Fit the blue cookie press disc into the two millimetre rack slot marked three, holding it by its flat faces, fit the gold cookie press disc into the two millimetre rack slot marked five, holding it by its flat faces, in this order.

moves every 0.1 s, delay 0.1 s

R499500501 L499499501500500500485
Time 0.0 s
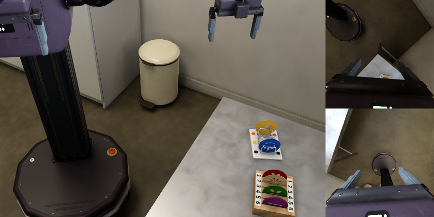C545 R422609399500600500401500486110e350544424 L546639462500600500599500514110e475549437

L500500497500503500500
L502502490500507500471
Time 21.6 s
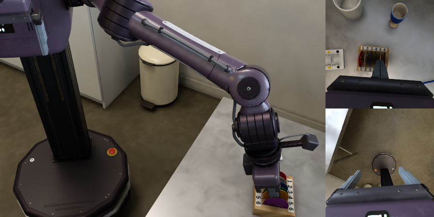C545 R422609399500600500401500486110e350544424 L561672358534594493480500402000e478591411

L498504502
L498504501
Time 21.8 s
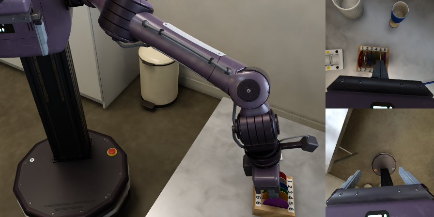C545 R422609399500600500401500486110e350544424 L561674358534594493480500402000e478591411

L499503501
L499502502
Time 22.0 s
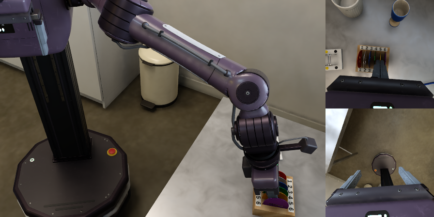C545 R422609399500600500401500486110e350543424 L561675358534594493480500402000e478592411

L498502502
L498503502
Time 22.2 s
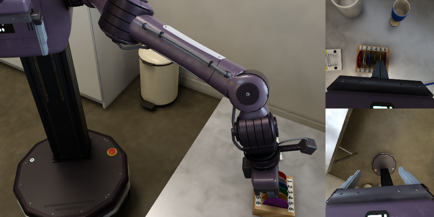C545 R422609399500600500401500486110e350543424 L561675358534594493480500402000e478592411

L498504501
L498506501
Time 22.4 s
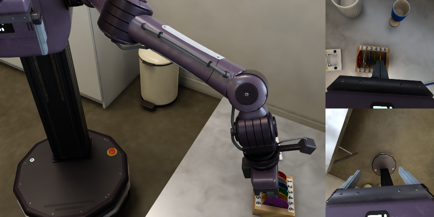C545 R421609399500600500401500486110e350543424 L561675358534594493480500402000e478592411

L499499501500500500500
hold
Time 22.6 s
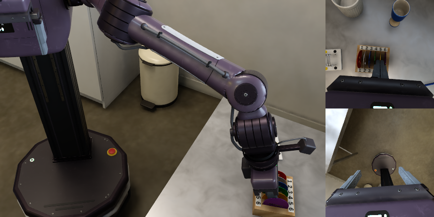C545 R421609399500600500401500486110e350544424 L560675358535594493480500402000e478592411

hold
hold
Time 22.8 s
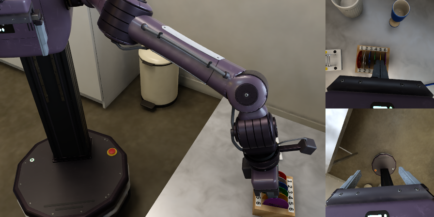C545 R422609399499600501401500486110e350544424 L561675358534594493480500402000e478592411

hold
hold
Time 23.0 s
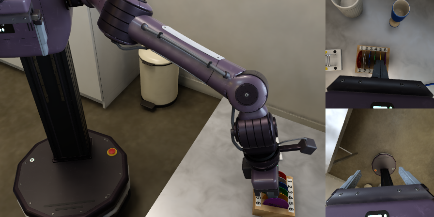C545 R422609399500600501401500486110e350544424 L561675358534594493480500402000e478592411

L498500502500500501510
L498500502501500501507
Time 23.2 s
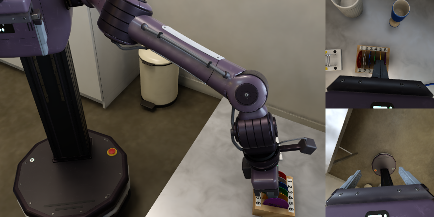C545 R422609399500600500401500486110e350543424 L561675358534594493480500402000e478592411

hold
hold
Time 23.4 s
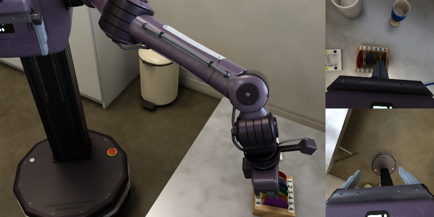C545 R422609399500600500401500486110e350544424 L561675358534594493480500402010e479592411

L498497501
L498488501
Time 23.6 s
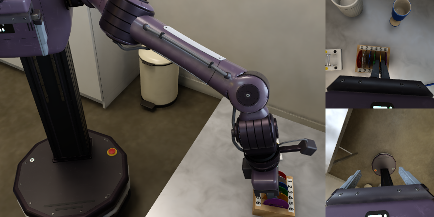C545 R422609399500600501401500486110e350544424 L560675358533594494480500402004e479592411

L499478502499500500540
L498464502499500500540
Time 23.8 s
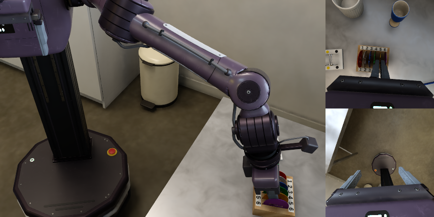C545 R422609399500600501401500486110e350543424 L561671358533594493480500402004e478589411

L496454504500500500540
L493455507500500500540
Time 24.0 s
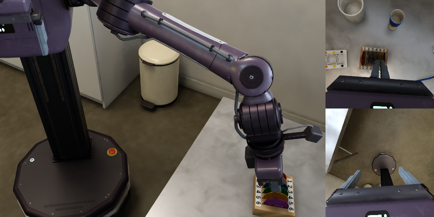C545 R422609399500600501401500486110e350543424 L560661358533594493480499402015e477584413

L490464511500500500540
L492478509501500500531
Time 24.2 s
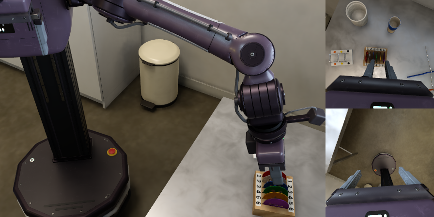C545 R422609399500600500401500486110e350543424 L558653361533594492480499402044e474579413

L495489505
L498496503500500500500
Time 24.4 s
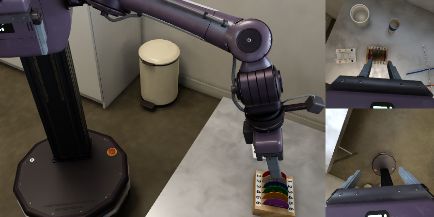C545 R421609399500600500401500486110e350544424 L557650361533594493480500402044e473578414

hold
L498499501
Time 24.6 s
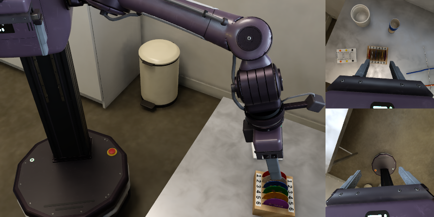C545 R422609399500600501401500486110e350544424 L558650362533594493480500402060e472577414

hold
hold
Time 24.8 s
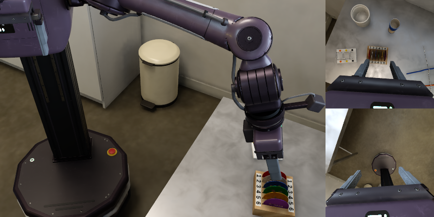C545 R422609399500600501401500486110e350544424 L557650362533594493480500402060e472577414

hold
hold
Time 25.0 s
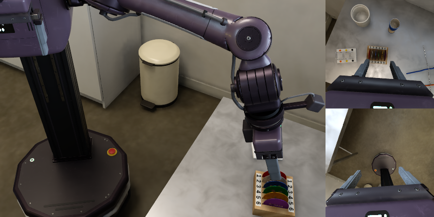C545 R422609399500600500401500486110e350544424 L557650362533594493480500402060e472577414

hold
hold
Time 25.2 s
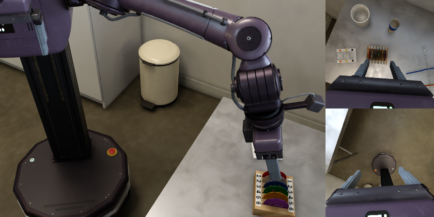C545 R422609399500600501401500486110e350544424 L557650362533594493480500402060e472577414

hold
hold
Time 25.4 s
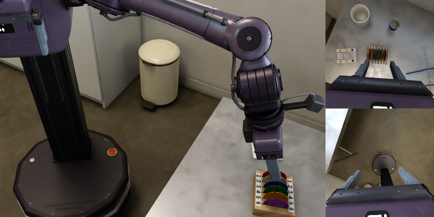C545 R422609399500600501401500486110e350544424 L557650362533594493480500402060e472577414

hold
hold
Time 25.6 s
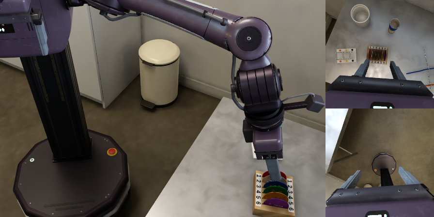C545 R422609399500600500401500486110e350544424 L557650362533594493480500402060e472577414

done
